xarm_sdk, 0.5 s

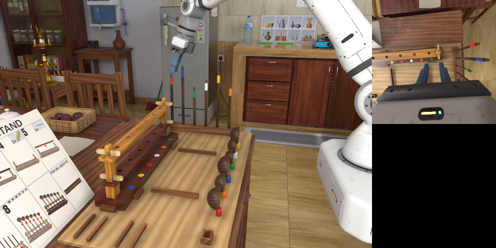R 648 -332 312, 34 -2 -94, -9 -100 -1, 26. Base. Camera 393 785 542, 17 -92 -36, -98 -18 -1
arm.set_servo_cartesian([647.9, -331.9, 312.4, -179.4, -19.7, -5.4])
arm.set_gripper_position(199)
base.move(0.0, 0.0, 0.0)

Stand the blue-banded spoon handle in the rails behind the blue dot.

arm.set_servo_cartesian([630.4, -458.7, 321.5, -179.5, -19.6, -5.5])
base.move(0.2, 0.0, 0.0)
